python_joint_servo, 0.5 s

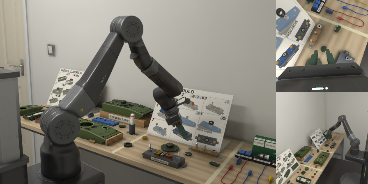R joints 17 45 83 145 -33 64, 620 -183 100, 28 -41 -87, -81 -59 1, 28. Torso joints 465. Base. Camera -489 -840 593, 74 64 -22, 66 -75 2
arm.servo_j([0.288, 0.789, 1.440, 2.532, -0.578, 1.113])
arm.gripper.move(0.028)
torso.move(0.465)
base.move(0.000, 0.000, 0.000)

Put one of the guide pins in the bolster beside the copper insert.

arm.servo_j([0.267, 0.898, 1.251, 2.586, -0.643, 1.068])
